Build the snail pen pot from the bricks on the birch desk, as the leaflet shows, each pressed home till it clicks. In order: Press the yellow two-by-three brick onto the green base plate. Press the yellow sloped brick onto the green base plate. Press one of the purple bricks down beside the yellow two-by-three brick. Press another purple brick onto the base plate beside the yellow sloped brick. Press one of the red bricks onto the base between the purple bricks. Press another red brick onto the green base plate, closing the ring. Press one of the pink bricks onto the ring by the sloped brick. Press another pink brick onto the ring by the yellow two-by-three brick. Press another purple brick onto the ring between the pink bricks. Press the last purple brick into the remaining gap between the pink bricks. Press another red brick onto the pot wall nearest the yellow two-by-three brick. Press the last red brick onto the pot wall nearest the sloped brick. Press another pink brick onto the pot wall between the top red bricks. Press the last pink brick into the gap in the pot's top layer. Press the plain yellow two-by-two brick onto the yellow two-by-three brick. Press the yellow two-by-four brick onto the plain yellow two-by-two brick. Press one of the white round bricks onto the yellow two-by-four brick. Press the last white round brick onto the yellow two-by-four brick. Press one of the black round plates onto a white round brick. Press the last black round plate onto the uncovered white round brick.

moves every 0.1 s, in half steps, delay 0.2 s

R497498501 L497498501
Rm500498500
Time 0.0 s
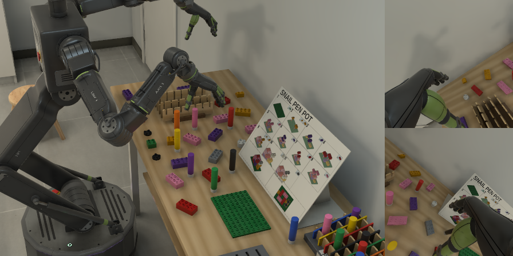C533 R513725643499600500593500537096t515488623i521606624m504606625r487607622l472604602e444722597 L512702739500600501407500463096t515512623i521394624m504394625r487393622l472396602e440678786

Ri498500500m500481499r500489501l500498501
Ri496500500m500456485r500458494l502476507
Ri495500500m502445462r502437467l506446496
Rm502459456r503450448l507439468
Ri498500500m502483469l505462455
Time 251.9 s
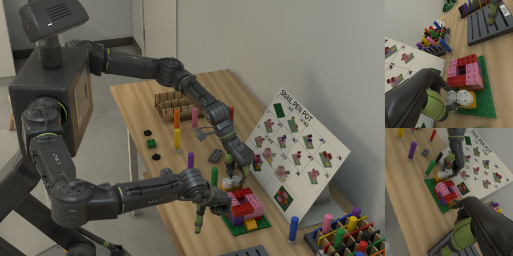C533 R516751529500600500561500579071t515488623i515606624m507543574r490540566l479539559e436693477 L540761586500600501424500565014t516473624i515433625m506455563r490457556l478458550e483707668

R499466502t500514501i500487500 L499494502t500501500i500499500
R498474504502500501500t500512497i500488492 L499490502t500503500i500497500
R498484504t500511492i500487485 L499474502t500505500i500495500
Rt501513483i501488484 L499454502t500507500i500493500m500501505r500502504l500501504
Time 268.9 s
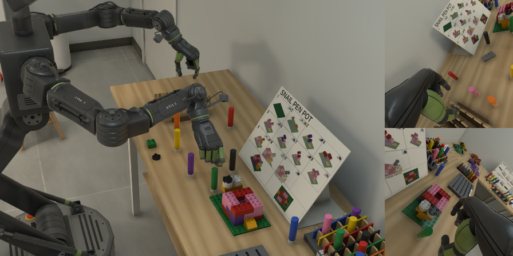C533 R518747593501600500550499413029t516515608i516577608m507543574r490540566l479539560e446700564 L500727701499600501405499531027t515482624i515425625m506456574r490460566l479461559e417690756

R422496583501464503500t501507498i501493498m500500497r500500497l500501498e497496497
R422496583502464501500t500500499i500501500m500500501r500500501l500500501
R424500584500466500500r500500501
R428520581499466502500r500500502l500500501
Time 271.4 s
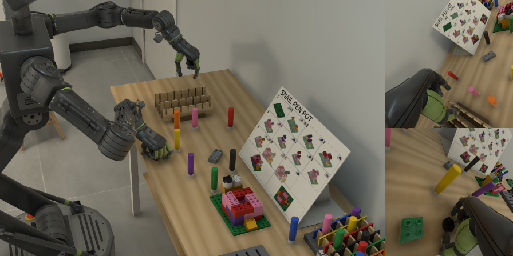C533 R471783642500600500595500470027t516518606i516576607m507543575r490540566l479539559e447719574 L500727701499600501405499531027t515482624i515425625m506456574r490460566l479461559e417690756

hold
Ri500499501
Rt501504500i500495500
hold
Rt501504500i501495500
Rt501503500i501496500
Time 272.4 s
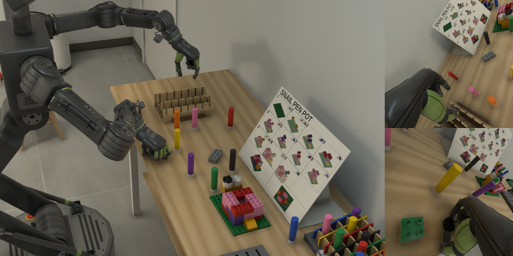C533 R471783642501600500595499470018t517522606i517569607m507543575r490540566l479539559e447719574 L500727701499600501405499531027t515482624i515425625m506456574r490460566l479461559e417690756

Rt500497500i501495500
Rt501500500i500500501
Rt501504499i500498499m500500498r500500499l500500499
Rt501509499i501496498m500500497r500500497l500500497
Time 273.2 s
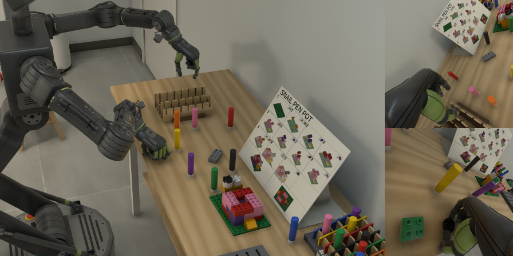C533 R471783642501600500595499470016t517524606i518566607m507543572r490540563l479539557e447719574 L500727701500600501405499531027t515482624i515425625m506456574r490460566l479461559e417690756

Ri502489496m500500497r500500497l500500498
hold
Rm500500497r500501497l500500498
R502490496
R508466493499502502500m500500497r500501498l500501498
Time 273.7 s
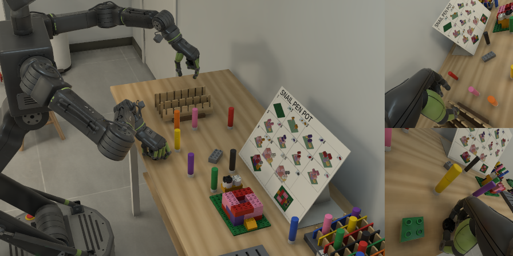C533 R471783642501600500595499470015t517524607i517566608m507543567r490540560l479540554e447719574 L500727701499600501405499531027t515482624i515425625m506456574r490460566l479461559e417690756

R524442482502508501500
R542426466502514501500t500508496i502489495m500501498r499501498l500501499
R556420455501516503500
R562422451501518503500e495452472
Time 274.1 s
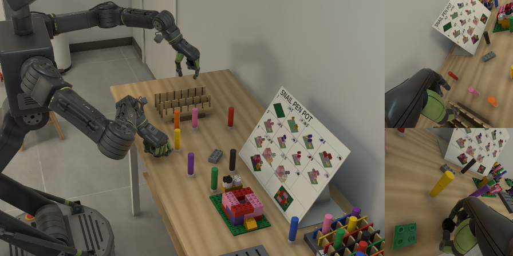C533 R474777640500600500595500467015t517524608i518566608m507543564r490541557l478541552e447716572 L500727701499600501405499531027t515482624i515425625m506456574r490460566l479461559e417690756

R563424450501520503500e496454476
R563426450503520503500e494462480
R567440445503520503500e494470484
R574460439501522503500
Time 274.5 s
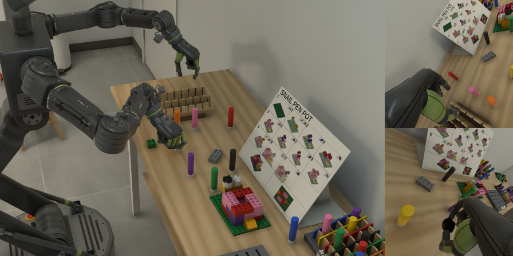C533 R487760629498600501589502455015t517524607i518566608m507544563r490542556l478541551e446706566 L500727701499600501405499531027t515482624i515425625m506456574r490460566l479461559e417690756

R580478436502524501500
R581496434502524501500
R581506434502526501500
R581508434504526502500
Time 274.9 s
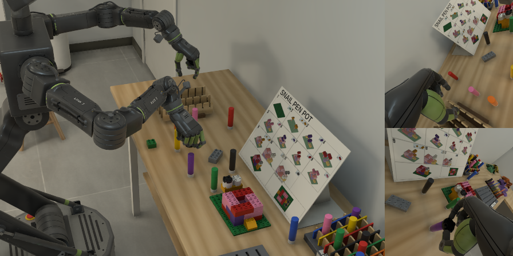C533 R504751616496600504580506441015t518524607i518566608m507544563r490542556l478541551e445701564 L500727701499600501405499531027t515482624i515425625m506456574r490460566l479461559e417690756

R581508434504524502500
R581508434503524499500e529500538
R578508437501524498500e532498545
R570510444501522498500e535502553
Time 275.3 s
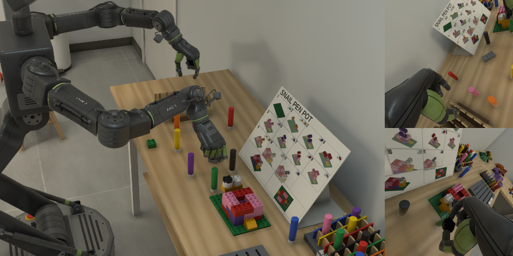C533 R523753602494599508567510427015t518524607i518566608m507544563r490542556l478541551e448702568 L500727701499600501405499531027t515482624i515425625m506456574r490460566l479461559e417690756

R552514458501516498500e528502548
R534518469501510498500e523508541
R519514482498506499500e514510533
R504508495e508504517
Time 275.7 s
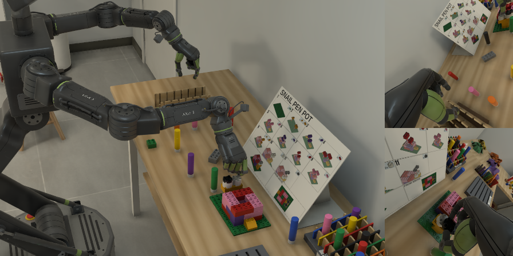C533 R538757590494599511555512417015t518524607i518566608m507544563r490542556l478541551e454701577 L500727701499600501405499531027t515482624i515425625m506456574r490460566l479461559e417690756

hold
hold
hold
Rt499507496m500501499r500501499
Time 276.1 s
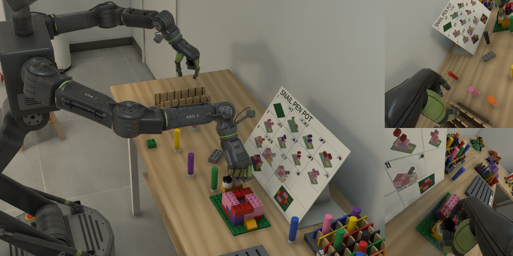C533 R541759587495599511552512416015t518524607i518566608m507544563r490542556l478541551e456702581 L500727701499600501405499531027t515482624i515425625m506456574r490460566l479461559e417690756

hold
R498498504
hold
hold
hold
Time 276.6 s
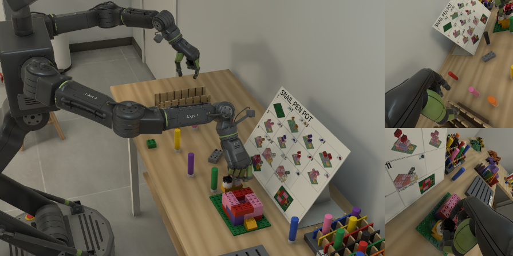C533 R541759587495599511552512416016t517524607i518566608m507545562r490543556l478541551e456702581 L500727701499600501405499531027t515482624i515425625m506456574r490460566l479461559e417690756

R495500497503500499500
R493504497504500500500
R494508499504500500500
R495510502
R493506506498500499500
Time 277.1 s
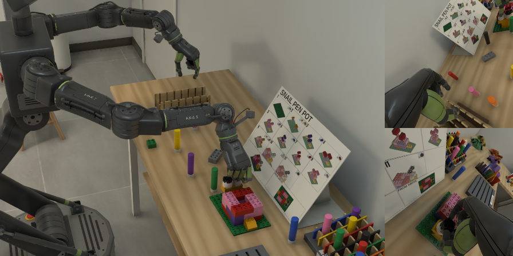C533 R541760587495599513552514416016t517524607i518566608m507545562r490543556l478541551e455703580 L500727701499600501405499531027t515482624i515425625m506456574r490460566l479461559e417690756

R491500511495500497500
R493498510487500494500
R496500505481500493500
R497500501485500495500
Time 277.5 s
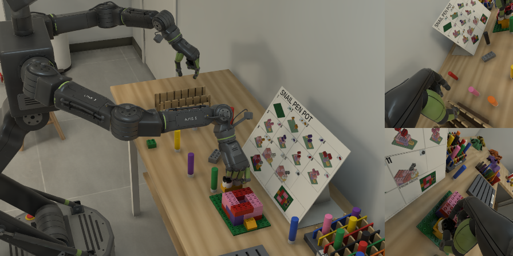C533 R540762588496599510553511416016t517525607i518566609m507545562r490543556l478541551e455704579 L500727701499600501405499531027t515482624i515425625m506456574r490460566l479461559e417690756

R499500497
hold
hold
hold
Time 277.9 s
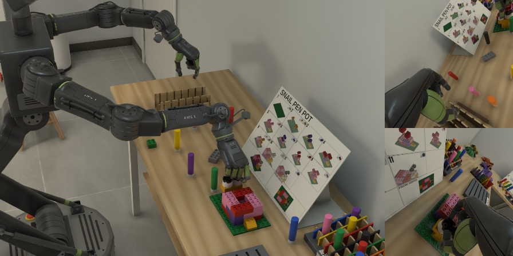C533 R540762588499600502553502415016t517525607i518566609m507545562r490543556l478541551e455704580 L500727701499600501405499531027t515482624i515425625m506456574r490460566l479461559e417690756

R497498501t499504498i501494497
R497492501t499500500i500499500
R497486501t500498500i500502500
R497478501t500495501i500504500
R497468501t499490501i498512499m500499503r500499502l500499502
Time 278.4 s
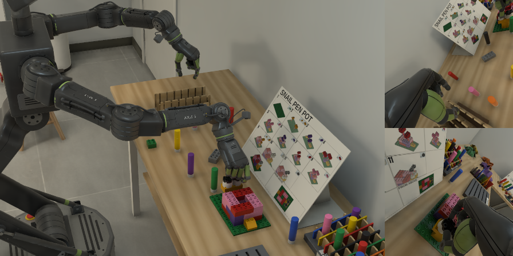C533 R540761588499600502553502415016t517524607i518566609m507545562r490543556l478541551e455704580 L500727701499600501405499531027t515482624i515425625m506456574r490460566l479461559e417690756

R497462501t499487509i498520512m500499506r500498506l501497503
R501466494t499486515i498519517r500499505l501498505
R508474484t500489514m500500506r500499503
R517484468498500499500t502493508m500500506r500500502l500500502
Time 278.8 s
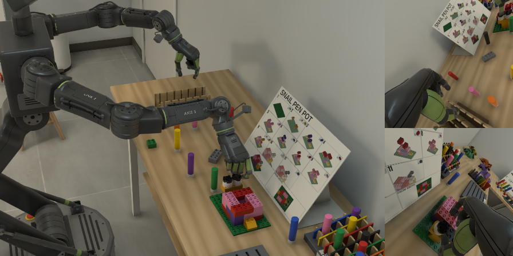C533 R540755588499600502553502415036t516513613i515583617m507544567r490541560l479539554e455702579 L500727701499600501405499531027t515482624i515425625m506456574r490460566l479461559e417690756

R524494458t501499502m500499505r500500502l500500502
R519498463496500498500t501499501r500500502
R512498479t498499500r500500502l501500502
R504504491t498499500r500500502
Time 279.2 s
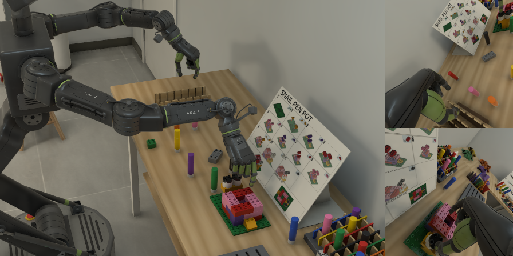C533 R545753580499600501553501415047t517504624i515590625m507543573r490541563l478539557e456700581 L500727701499600501405499531027t515482624i515425625m506456574r490460566l479461559e417690756

R498512499r500500502l500500502
R493520501m500500501
R494524499
R493524497r500500501
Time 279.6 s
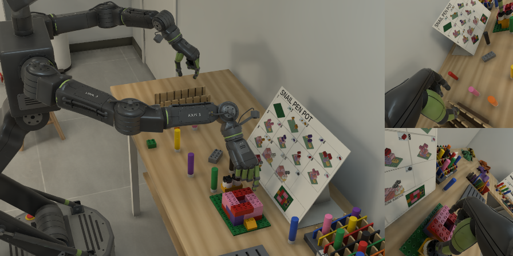C533 R546755578500600500553500415048t515503625i515590625m507543574r490541565l479539559e457701583 L500727701499600501405499531027t515482624i515425625m506456574r490460566l479461559e417690756

R493524497
hold
R496520500
R499504502496500500500t497502500
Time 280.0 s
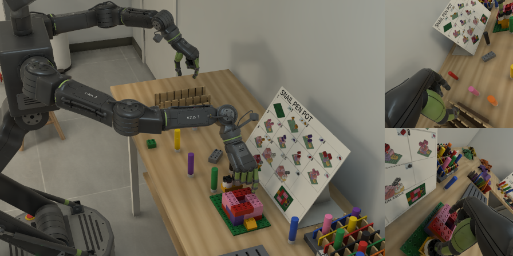C533 R546757578500600502553501415049t517502624i515590625m507543575r490541566l478539560e457702583 L499727701500600501405499531027t515482624i515425625m506456574r490460566l479461559e417690756

R498488504t497502500
R498476504
R497470501t498501500
R495478502t501500500
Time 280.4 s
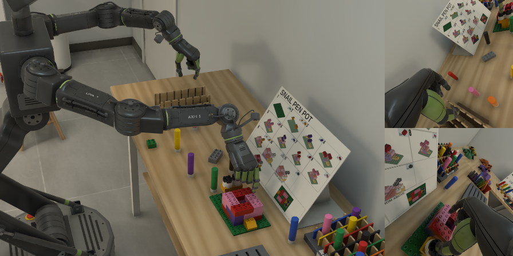C533 R546756578499600501553501415048t515504624i515590625m507543575r490541566l478539560e457702583 L500727701499600501405499531027t515482624i515425625m506456574r490460566l479461559e417690756

R495490502
Rt501499500
hold
R497494503
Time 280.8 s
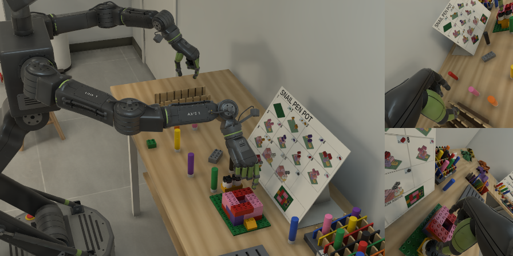C533 R546753578500600500553500415048t515504624i515590625m507543575r490541566l478539560e457701582 L500727701500600501405499531027t515482624i515425625m506456574r490460566l479461559e417690756

R488478508e499488493
R477462516e490480478
R456466535
R436482552
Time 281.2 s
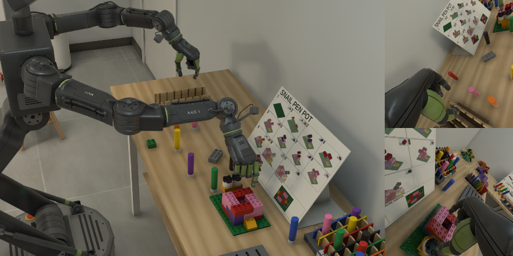C533 R545750579500600500553500415048t515503624i515590625m507543575r490541566l478539560e456700581 L500727701499600501405499531027t515482624i515425625m506456574r490460566l479461559e417690756

R427488559
R424490560
R425490562
R425492562
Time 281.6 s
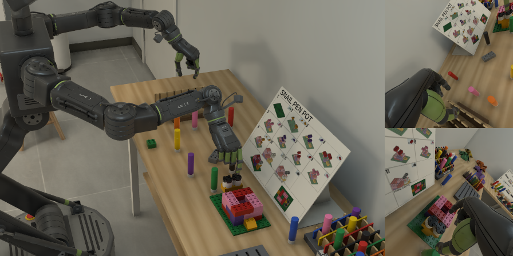C533 R532746590501600500553499415048t515503624i515590625m507543575r490541566l478539560e452698572 L500727701499600501405499531027t515482624i515425625m506456574r490460566l479461559e417690756

R432492557
R441492548e497500497
R455494536e500498500
R468496527e503498503
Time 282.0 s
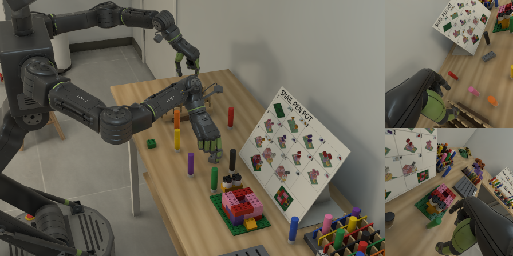C533 R517745602501600500553499415048t515503624i515590625m507543575r490541566l478539560e449699568 L500727701499600501405499531027t515482624i515425625m506456574r490460566l479461559e417690756

R482496516501500503500
hold
hold
hold
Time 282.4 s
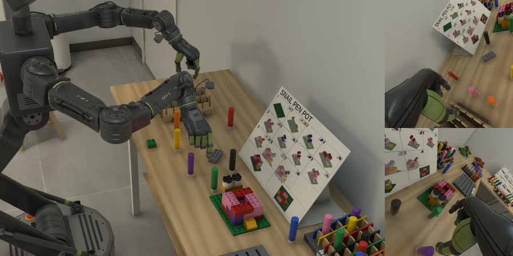C533 R511744606500600500553500415048t515503624i515590625m507543575r490541566l478539560e449699568 L500727701499600501405499531027t515482624i515425625m506456574r490460566l479461559e417690756

hold
hold
hold
hold
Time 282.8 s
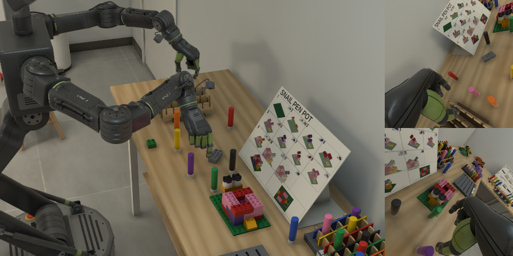C533 R511744606500600500553500415048t515503624i515590625m507543575r490541566l478539560e449699568 L500727701499600501405499531027t515482624i515425625m506456574r490460566l479461559e417690756

hold
hold
hold
hold
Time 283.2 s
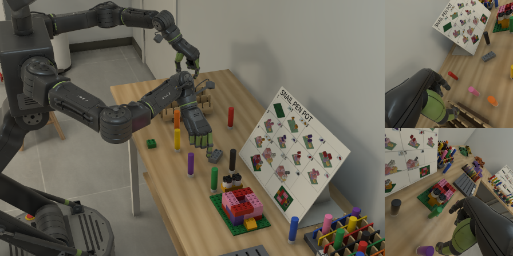C533 R511744606500600500553500415048t515503624i515590625m507543575r490541566l478539560e449699568 L500727701499600501405499531027t515482624i515425625m506456574r490460566l479461559e417690756

done
